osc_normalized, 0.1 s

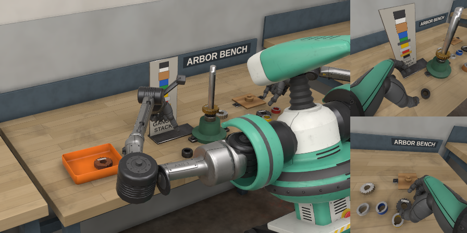R 557 -280 77, 21 45 -87, 92 -40 1, 32, tips 15 14 124, 15 79 125, 6 44 74, -10 40 66, -21 39 60. L 498 192 134, -8 -49 -87, -98 19 -1, 68, tips 15 -5 124, 24 -88 125, 6 -89 125, -10 -40 66, -22 -39 60. Base. Camera -769 1017 957, 74 -49 -47, -54 -84 2

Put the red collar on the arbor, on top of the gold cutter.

[0.007, -0.101, -0.053, 0.000, 0.000, 0.000, 0.32, 0.000, 0.000, 0.000, 0.000, 0.000, 0.000, 0.000, 0.000, 0.000, 0.000, 0.000, 0.000, 0.000, 0.000, 0.000, 0.000, 0.000, 0.000, 0.000, 0.000, 0.000, -0.42, 0.000, 0.000, 0.000, 0.000, 0.000, 0.000, 0.000, 0.000, 0.000, 0.000, 0.000, 0.000, 0.000, 0.000, 0.000, 0.000, 0.000, 0.000]
